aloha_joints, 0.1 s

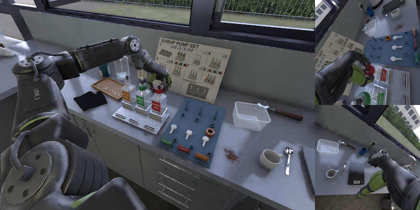R joints 98 23 -61 79 -120 100 -133, 586 -107 371, 0 0 -100, 100 0 0, 96, tips 15 -12 123, 21 106 124, 4 106 125, -13 107 122, -28 104 102. L joints 110 85 -110 86 112 -59 -35, 464 484 176, 0 0 -100, -86 51 0, 35, tips 16 -22 124, 24 -71 125, 6 -71 125, -10 -43 56, -22 -42 51. Torso joints 451. Base. Head 48 41. Camera 80 65 578, 50 56 -66, 74 -67 0
[1.927, 1.484, -1.912, 1.508, 1.952, -1.034, -0.617, 0.36, 0.016, -0.022, 0.124, 0.024, -0.071, 0.125, 0.006, -0.071, 0.125, -0.010, -0.043, 0.056, -0.022, -0.042, 0.051, 1.707, 0.396, -1.064, 1.387, -2.091, 1.745, -2.318, 1.00, 0.015, -0.012, 0.123, 0.021, 0.106, 0.124, 0.004, 0.106, 0.125, -0.013, 0.107, 0.122, -0.028, 0.104, 0.102, 0.451, 0.000, 0.000, 0.000, 0.840, 0.712]

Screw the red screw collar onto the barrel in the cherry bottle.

[1.936, 1.540, -1.897, 1.659, 1.673, -0.968, -0.152, 0.40, 0.017, -0.020, 0.124, 0.024, -0.073, 0.125, 0.006, -0.072, 0.125, -0.010, -0.044, 0.055, -0.021, -0.041, 0.052, 1.706, 0.400, -1.062, 1.394, -2.089, 1.747, -2.316, 1.00, 0.015, -0.012, 0.123, 0.021, 0.106, 0.124, 0.004, 0.106, 0.125, -0.013, 0.107, 0.122, -0.028, 0.104, 0.102, 0.451, 0.000, 0.000, 0.000, 0.839, 0.712]
